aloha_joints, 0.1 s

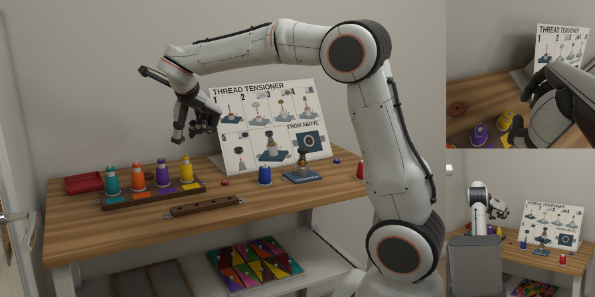R joints -3 14 88 -61 77 80, 698 -88 1011, 24 4 -97, 16 -99 0, 17, tips 24 40 155, 25 94 157, 9 62 104, -14 56 91, -30 56 84. Torso joints 386. Base. Camera -62 684 1378, 59 -73 -34, -78 -62 -2
[-0.056, 0.250, 1.536, -1.070, 1.351, 1.397, 0.13, 0.024, 0.040, 0.155, 0.025, 0.094, 0.157, 0.009, 0.062, 0.104, -0.014, 0.056, 0.091, -0.030, 0.056, 0.084, 0.386, 0.000, 0.000, 0.000]

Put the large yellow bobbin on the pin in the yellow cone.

[-0.084, 0.183, 1.574, -1.082, 1.404, 1.379, 0.27, 0.020, 0.025, 0.169, 0.021, 0.110, 0.173, 0.009, 0.062, 0.105, -0.014, 0.057, 0.092, -0.030, 0.056, 0.084, 0.386, 0.000, 0.000, 0.000]
